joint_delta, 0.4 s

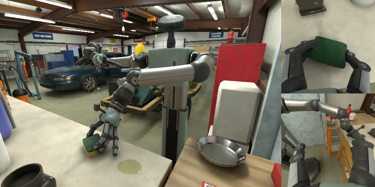R joints 45 81 -18 116 -53 51 160, 461 -224 271, 12 93 -35, 99 -12 4, 126, tips 0 -75 145, 23 74 147, 0 74 147, -23 74 147. L joints 87 10 -92 67 -50 -35 -148, 793 -19 22, 72 -11 -68, -20 -98 -5, 79, tips 0 51 145, 23 -40 146, 0 -45 147, -23 -100 131. Torso joints 849. Camera 1080 378 355, -81 -51 -29, -53 85 -2

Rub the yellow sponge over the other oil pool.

R501499501502500498502500 L499439500450495494510485t500496500i500501500m500506500r500500499
